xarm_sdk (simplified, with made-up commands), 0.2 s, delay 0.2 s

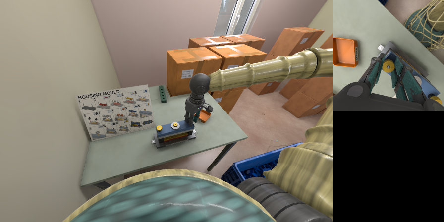R 485 -244 139, 0 0 -100, -44 90 0, 27. Base. Head -13 46. Camera 128 -19 624, 68 -16 -72, -23 -97 0
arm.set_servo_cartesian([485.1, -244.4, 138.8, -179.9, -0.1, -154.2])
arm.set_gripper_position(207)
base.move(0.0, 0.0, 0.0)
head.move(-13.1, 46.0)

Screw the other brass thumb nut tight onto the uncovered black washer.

arm.set_servo_cartesian([485.4, -243.9, 138.5, -179.9, -0.2, -202.5])
arm.set_gripper_position(148)
